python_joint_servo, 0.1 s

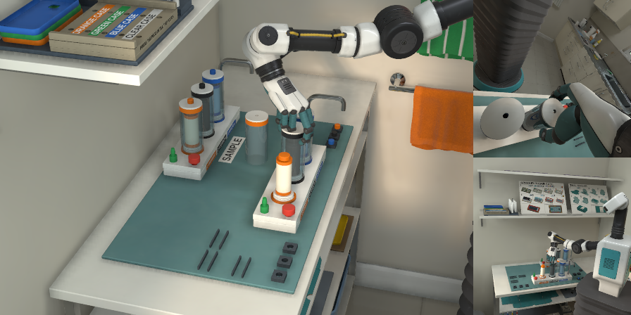R joints 60 17 35 42 -114 -114, 540 -321 989, 0 -1 -100, -31 95 -1, 61, tips 15 9 124, 24 85 126, 6 85 125, -10 40 66, -21 39 60. Torso joints 456. Base. Camera 1284 1123 1889, -33 -79 -51, -92 39 -1
arm.servo_j([1.054, 0.304, 0.607, 0.729, -1.986, -1.983])
arm.gripper.move(0.061)
arm.move_thumb(0.015, 0.009, 0.124)
arm.move_index(0.024, 0.085, 0.126)
arm.move_middle(0.006, 0.085, 0.125)
arm.move_ring(-0.010, 0.040, 0.066)
arm.move_little(-0.021, 0.039, 0.060)
torso.move(0.456)
base.move(0.000, 0.000, 0.000)

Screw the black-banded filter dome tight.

arm.servo_j([1.024, 0.314, 0.664, 0.762, -1.985, -1.924])
arm.gripper.move(0.037)
arm.move_thumb(0.015, 0.021, 0.124)
arm.move_index(0.024, 0.073, 0.126)
arm.move_middle(0.006, 0.073, 0.125)
arm.move_little(-0.021, 0.039, 0.059)
